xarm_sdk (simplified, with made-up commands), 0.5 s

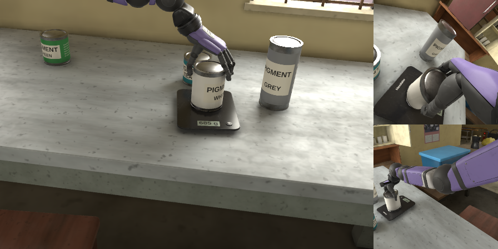R 735 70 120, 1 1 -100, 100 7 1, 93, tips 14 -7 122, 22 107 118, 4 99 123, -12 99 119, -28 96 101. Camera 760 -889 559, -7 84 -54, 99 12 5
arm.set_servo_cartesian([735.5, 69.9, 119.9, 179.4, -0.3, 94.0])
arm.set_gripper_position(850)
arm.move_thumb(14.1, -6.7, 122.5)
arm.move_index(21.6, 106.5, 117.9)
arm.move_middle(4.1, 98.9, 123.1)
arm.move_ring(-12.4, 98.7, 119.3)
arm.move_little(-27.8, 96.3, 101.2)

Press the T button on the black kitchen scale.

arm.set_servo_cartesian([734.4, 69.5, 118.8, 179.4, -0.3, 94.0])
arm.move_thumb(14.9, -17.8, 118.3)
arm.move_index(21.2, 111.6, 114.4)
arm.move_middle(4.1, 112.6, 118.1)
arm.move_ring(-12.4, 113.6, 115.2)
arm.move_little(-27.8, 107.4, 94.2)
